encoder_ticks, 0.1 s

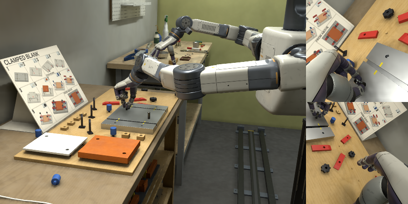R joints 70 93 -59 103 99 -63 -10, 481 -476 177, 0 0 -100, 94 34 0, 96, tips 15 -12 123, 21 106 124, 4 106 125, -13 107 122, -28 104 102. L joints 80 -5 -86 62 56 -56 38, 631 -187 54, 4 -2 -100, -81 59 -5, 0, tips 15 -36 123, 16 -57 125, 7 -45 63, -10 -43 56, -22 -42 51. Torso joints 666. Base. Camera 493 1222 494, 2 -96 -29, -100 -3 3
2839,3104,1375,3221,3179,1328,1932,96,15,-12,123,21,106,124,4,106,125,-13,107,122,-28,104,102,2961,1995,1067,2757,2685,1406,2478,0,15,-36,123,16,-57,125,7,-45,63,-10,-43,56,-22,-42,51,666,0,0,2048

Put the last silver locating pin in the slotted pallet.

2840,3104,1375,3221,3179,1328,1932,96,15,-12,123,21,106,124,4,106,125,-13,107,122,-28,104,102,2956,1994,1065,2755,2681,1411,2479,1,15,-38,123,16,-56,125,7,-45,63,-10,-44,56,-21,-42,51,666,0,0,2048
